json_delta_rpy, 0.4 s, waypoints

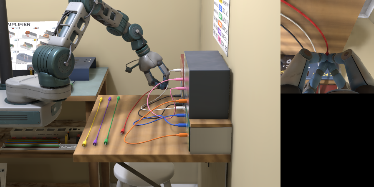R 593 244 63, 50 3 -86, 57 74 36, 4, tips 0 -14 154, 13 0 155, 0 9 153, -8 0 152. Base. Camera 567 -1697 604, -4 96 -29, 100 3 -2

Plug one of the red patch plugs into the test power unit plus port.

{"arm": {"position": {"x": 23.5, "y": -0.1, "z": -15.3}, "rotation": {"roll": 0.1, "pitch": -0.1, "yaw": -0.2}, "grip": 0.00, "thumb": {"thumb_x": 0.0, "thumb_y": 9.0, "thumb_z": -4.0}, "index": {"index_x": -15.5, "index_y": 0.0, "index_z": -9.0}, "middle": {"middle_x": 0.0, "middle_y": -11.5, "middle_z": -6.5}, "ring": {"ring_x": 10.5, "ring_y": 0.0, "ring_z": -6.5}}, "base": {"forward": 0.1, "left": 0.0, "turn_left": 0.0}}
